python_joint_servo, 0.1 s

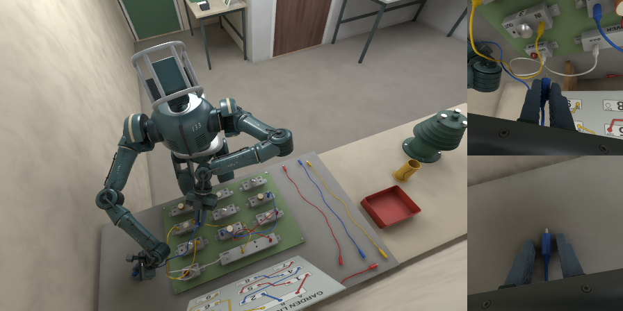R joints 76 23 -100 66 45 -100 -53, 579 -305 15, 14 -74 -66, -98 -19 0, 30. L joints 109 31 -101 119 64 -64 73, 477 21 208, 59 -27 -76, 42 91 0, 12. Torso joints 368. Base. Camera 777 179 1005, -60 2 -80, 15 98 -9
right.servo_j([1.334, 0.409, -1.743, 1.146, 0.784, -1.753, -0.932])
right.gripper.move(0.030)
left.servo_j([1.897, 0.545, -1.770, 2.085, 1.116, -1.123, 1.278])
left.gripper.move(0.012)
torso.move(0.368)
base.move(0.000, 0.000, 0.000)

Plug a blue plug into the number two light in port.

right.servo_j([1.331, 0.408, -1.744, 1.141, 0.784, -1.749, -0.932])
right.gripper.move(0.001)
left.servo_j([1.896, 0.544, -1.769, 2.082, 1.118, -1.123, 1.276])
left.gripper.move(0.000)
